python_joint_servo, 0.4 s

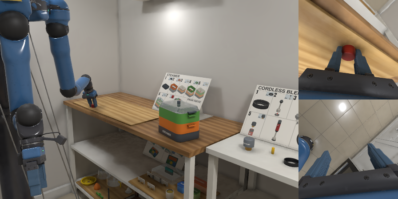R joints 57 -7 118 0 -92 105, 288 -535 84, 19 -29 -94, 27 -90 33, 94. L joints 88 9 90 6 -79 -18, 118 706 28, 12 34 -93, -94 34 0, 33. Torso joints 790. Base. Camera 670 -1253 530, -6 97 -22, 100 6 0
right.servo_j([0.999, -0.114, 2.067, 0.007, -1.599, 1.834])
right.gripper.move(0.094)
left.servo_j([1.543, 0.162, 1.567, 0.113, -1.377, -0.320])
left.gripper.move(0.033)
torso.move(0.790)
base.move(0.000, 0.000, 0.000)

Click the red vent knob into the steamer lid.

right.servo_j([0.999, -0.112, 2.065, 0.007, -1.599, 1.834])
left.servo_j([1.512, 0.140, 1.614, 0.107, -1.410, -0.312])
left.gripper.move(0.000)
